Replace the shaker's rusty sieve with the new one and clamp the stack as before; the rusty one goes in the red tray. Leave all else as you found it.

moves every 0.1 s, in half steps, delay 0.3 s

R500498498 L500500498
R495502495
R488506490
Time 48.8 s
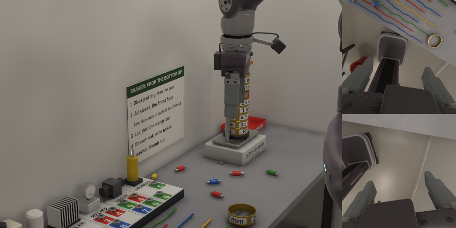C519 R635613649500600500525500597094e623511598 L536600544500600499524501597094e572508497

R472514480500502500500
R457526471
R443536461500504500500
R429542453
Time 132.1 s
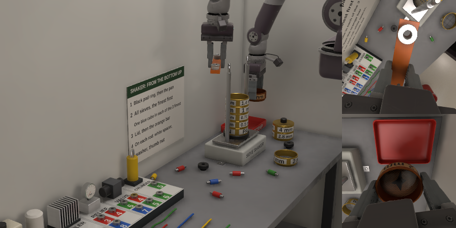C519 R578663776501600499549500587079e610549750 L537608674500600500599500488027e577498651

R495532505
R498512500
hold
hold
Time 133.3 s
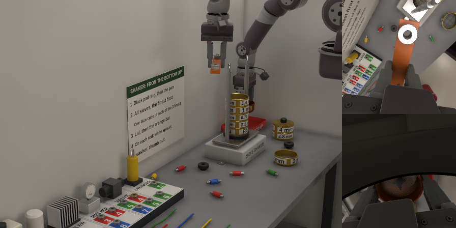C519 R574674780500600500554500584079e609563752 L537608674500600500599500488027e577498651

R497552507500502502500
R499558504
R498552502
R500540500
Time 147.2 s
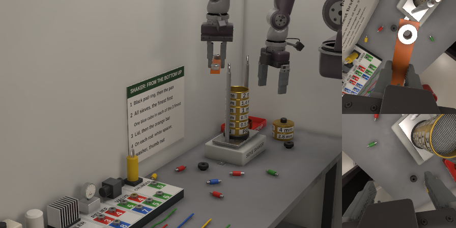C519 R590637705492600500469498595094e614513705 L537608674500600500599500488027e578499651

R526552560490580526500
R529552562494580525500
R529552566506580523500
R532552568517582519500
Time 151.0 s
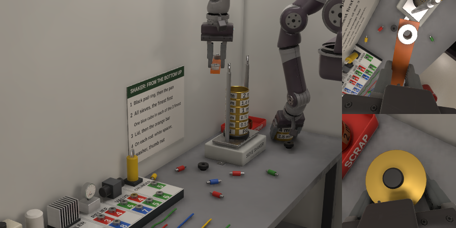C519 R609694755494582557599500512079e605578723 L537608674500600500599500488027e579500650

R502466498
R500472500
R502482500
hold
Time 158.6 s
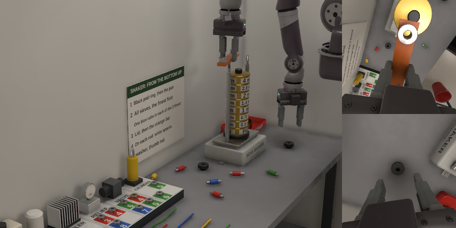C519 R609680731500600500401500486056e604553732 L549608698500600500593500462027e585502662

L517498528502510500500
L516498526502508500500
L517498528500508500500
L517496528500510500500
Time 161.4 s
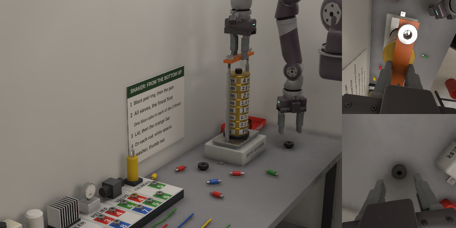C519 R609682731500600500401500486056e604555733 L559611716500600500583500444027e588507673

L502498498
hold
hold
hold
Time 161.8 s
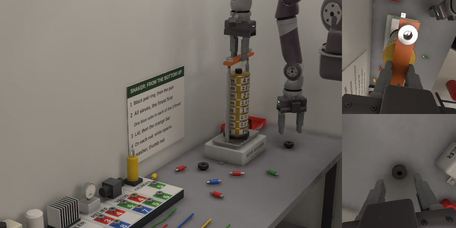C519 R609682731500600500401500486056e604555733 L559612716501600501583500444027e588508673

hold
hold
hold
L502500498
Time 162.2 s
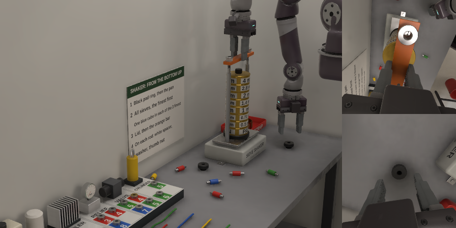C519 R609682731500600500401500486056e604555732 L559612716500600500583500444027e588508674

L502502498
L502504498
L502506498
L502508498
L502512498
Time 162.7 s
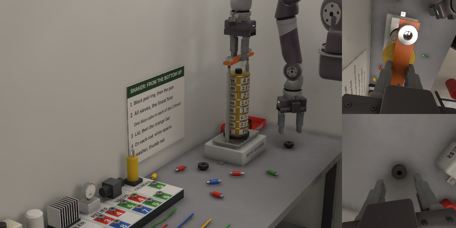C519 R609682731500600500401500486056e604555733 L559612717500600500583500444027e588508674

L502496498
hold
hold
L504498497502500500500
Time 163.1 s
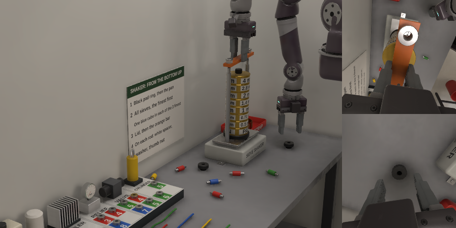C519 R609682731500600500401500486056e604555733 L559613717501600501583500444027e587508674

hold
hold
L502498498498498500500
L502500498
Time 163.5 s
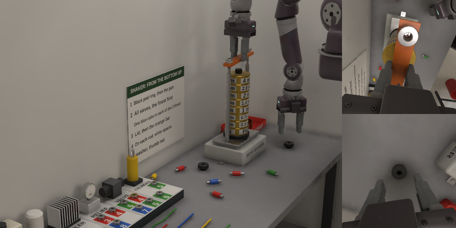C519 R609682731500600500401500486056e604555732 L559613717500600501583500444027e588508673

L502502498
L504506497
L504508497
L503510495
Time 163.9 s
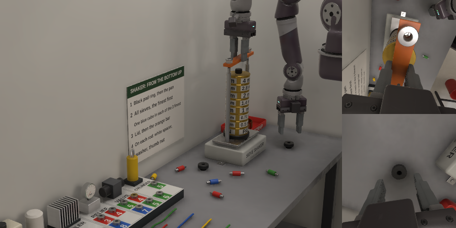C519 R609682731500600500401500486056e604555732 L559613717500600500583500445027e587508674

L504510497
L504510497
L504508497
L503508495
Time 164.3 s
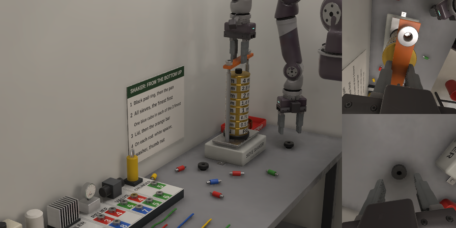C519 R609682731500600500401500486056e604555732 L559615717500600500584500445027e587509675

L503508495
L503510495
L504510497
L504508497
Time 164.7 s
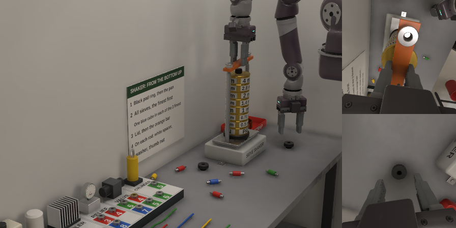C519 R609682731500600500401500486056e604555732 L559617717500600500584500445027e587511675

L504496497
hold
hold
hold
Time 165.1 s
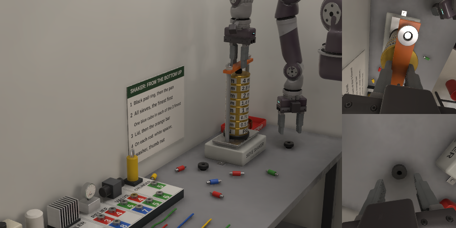C519 R609682731500600500401500486056e604555732 L559618717500600499584500445027e586511676

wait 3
L504500497
L504502497
L502506498
L502508498
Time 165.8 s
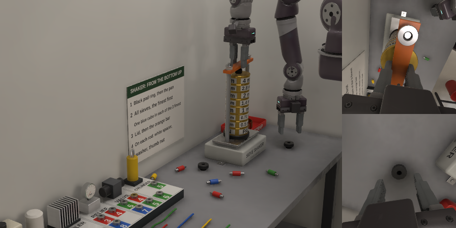C519 R609682731500600500401500486056e604555732 L559618717500600500584500445027e586511676

L502498498500500500500
hold
hold
L502496498502500500500
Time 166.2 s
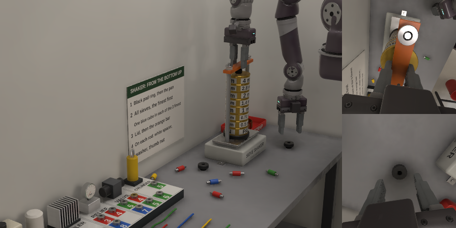C519 R609682731500600500401500486056e604555732 L559619717499600499584500445027e586512676

hold
hold
L504500497500502500500
L504504497
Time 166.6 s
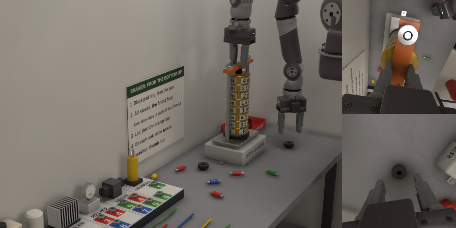C519 R609682731500600500401500486056e604555732 L559619717500600500584500445027e586511676

L503506495
L503508495
L504508497
hold
hold
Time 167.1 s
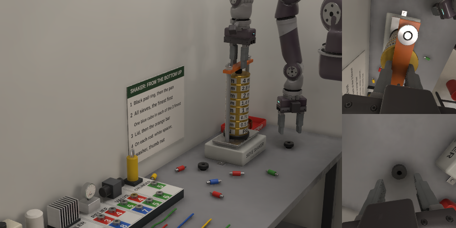C519 R609682731500600500401500486056e604555733 L559619717499600499583500445027e586512676

hold
L502498498500500500500
hold
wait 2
L502498498500500500521
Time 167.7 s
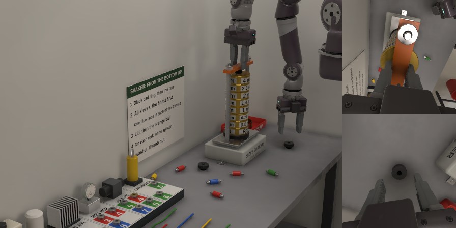C519 R609682731500600500401500486056e604555733 L559620717499600498583500445027e586512677

hold
hold
hold
hold
hold
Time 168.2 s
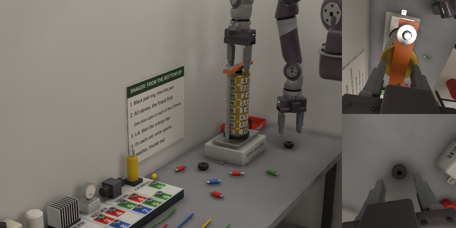C519 R609682731500600500401500486056e604555732 L559620716499600498583500445048e586512677

L502496498502500500500
L502488498
L501472496502500498500
L501448494
L491438485502492500508
L469450461500472500500
L445470438500454500500
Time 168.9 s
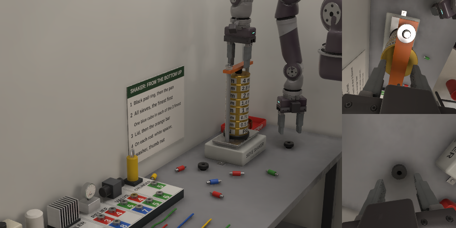C519 R609682731500600500401500486056e604555733 L559616716500600500583500445048e587508674

L430486422500444500500
L425496415500440500500
L427504413498438500500
L430514418498434500500
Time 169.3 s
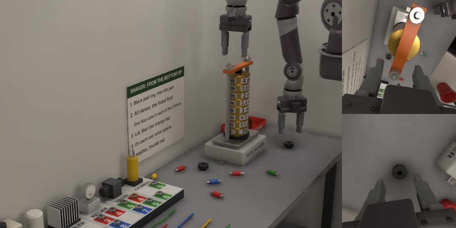C519 R609682731500600500401500486056e604555733 L549606705500600501596500471056e584503666

L435534426498426500500
L445558438500422500500
L464582457500424500500
L480600477498428502500
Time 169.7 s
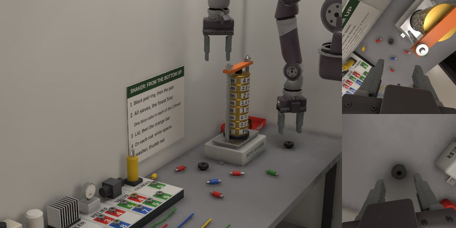C519 R609682731500600500401500486056e604555733 L534610688501600500598499519056e575505658

L494610491498434502500
L500612498500436502500
L502612500500438502500
L502612500502438502500
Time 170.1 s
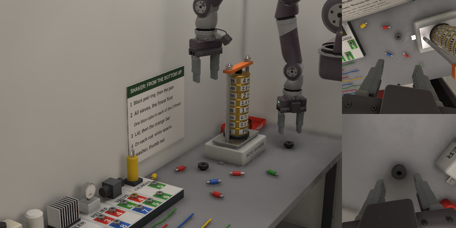C519 R609682731500600500401500486056e604555733 L528627682501600500579500562056e566517660

L504612499502438502500
L504612499500438502500
L502612500500442502500
L502606500502450502500
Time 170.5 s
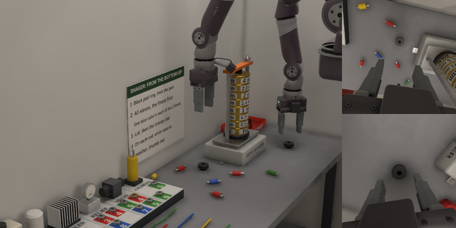C519 R609682731500600500401500486056e604555732 L528650682501600500544500590056e559535664

L504594499502464502500
L504576501502478502500
L504552501
L502530500
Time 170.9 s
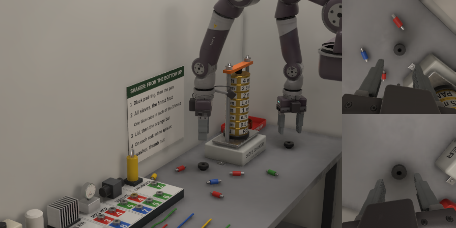C519 R609682731500600500401500486056e604555732 L528675682501600500503500600056e555555666

L502512500
hold
hold
hold
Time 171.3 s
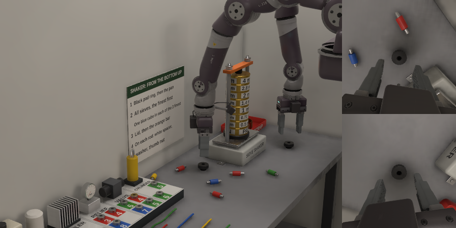C519 R609682731500600500401500486056e604555732 L529683682500600500499500600056e555563666

hold
hold
L500498500
L500498502
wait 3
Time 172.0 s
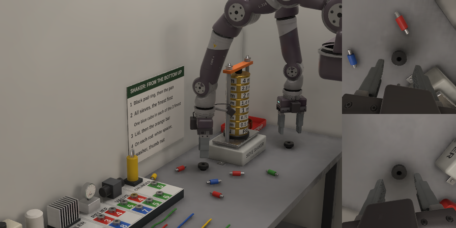C519 R609682731500600500401500486056e604555732 L529683682500600500499500600056e555563666

R502508500 L502506500
R502518498 L502518500
R502532498 L502532500
R502540498 L502542500
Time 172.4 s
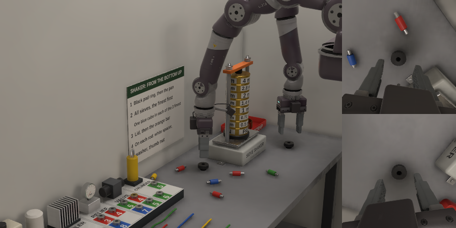C519 R609683731500600500401500486056e604556733 L529684683500600500499500600056e555563666

R500540500 L500542500
R500536500 L500536500
R502528500 L502528498
R502520498 L502520498
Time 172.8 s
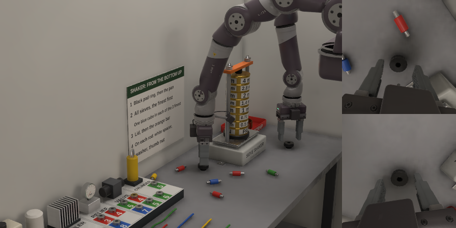C519 R609691731500600500401500486056e604564732 L528692683500600500499500600056e555572666

R502510500
L502502500
hold
hold
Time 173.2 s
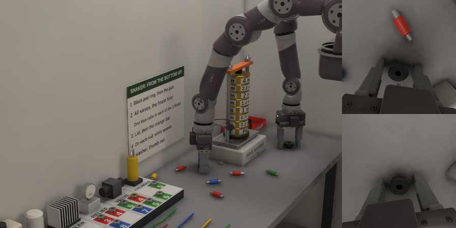C519 R609696731500600500401500486056e604569732 L528697683500600500499500600056e556577666

R502498498500500500472 L502496500500500500472
hold
hold
hold
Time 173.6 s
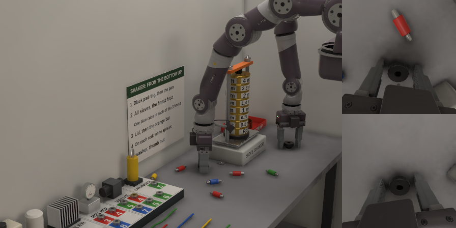C519 R609696731500600500401500486035e604569732 L529697683500600500499500600034e556577666

hold
R500492500 L502492500
R500484500500500500490 L502484500500500500490
R502474500 L502472500
R504466499 L502466498
R502470500 L500468500
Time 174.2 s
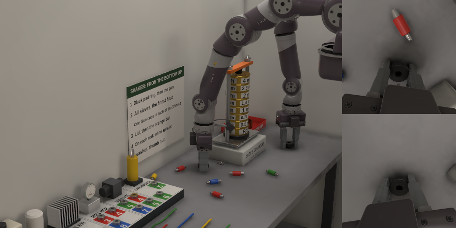C519 R609694731500600500401500486034e604567732 L529695683500600500499500600034e556575666

R500480500 L502478500
R500490500 L502488500
hold
hold
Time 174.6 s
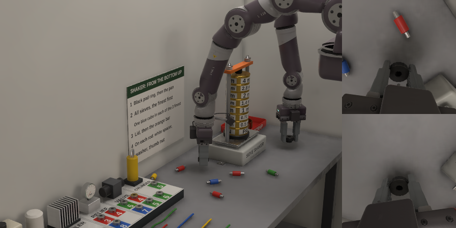C519 R609689731500600500401500486034e604562732 L529689683500600500499500600034e555569666

hold
hold
R502488500 L502486500
R502474500 L502472500
R502452498500496500500 L500448500
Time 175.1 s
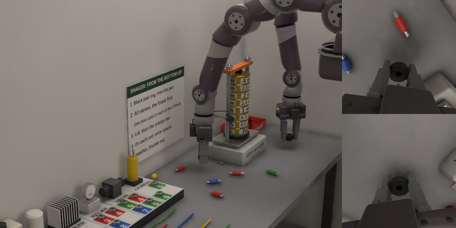C519 R609689731500600500401500486034e604561732 L529689683500600500499500600034e555569666

R500432498500492500500 L502426498
R496412499500486500500 L502404498
R492400499500482500500 L502392500
R492394499500478500500 L502388500
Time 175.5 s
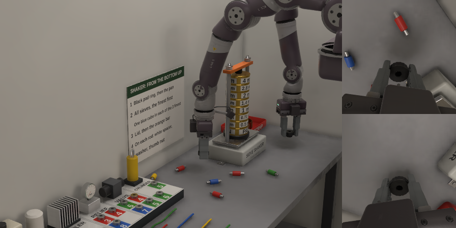C519 R609679731500600500401500483034e604552732 L528679683500600501499499600034e555559666

R492394499500476498500 L502386500
R492394499500476498500 L502386500
R490392500500476500500 L504386499
R490392500500474500500 L504386499498498498500
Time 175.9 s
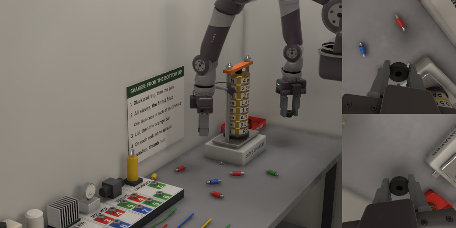C519 R607660731499600500405500470034e609530729 L528659683500600501499499600034e558538664

R492394499500474498500 L502386500
R492394499500476498500 L502386500
R490392500500476498500 L504388501
R484394501500474498500 L514390510
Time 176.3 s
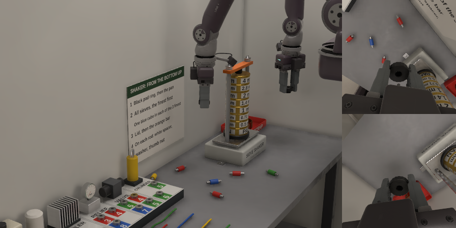C519 R604635731499600500413500452034e619510725 L528633683500600500499500600034e565520661

R474398500500474498500 L528398524
R452410502500472500500 L550420544
R430428504500468500500 L567446562
R411454503498470500500 L574474569
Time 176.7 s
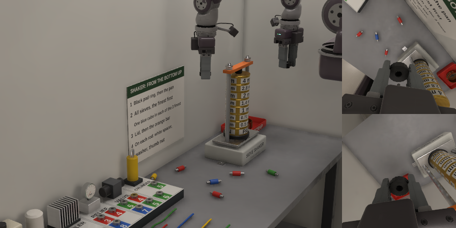C519 R602616731500600500421500438034e632495719 L530613684499600500499500600034e574506657

R399476505498472500500 L572494565
R401492502500476500500 L553516548
R411504501500480502500 L533530529
R439518498500486502500 L518532511
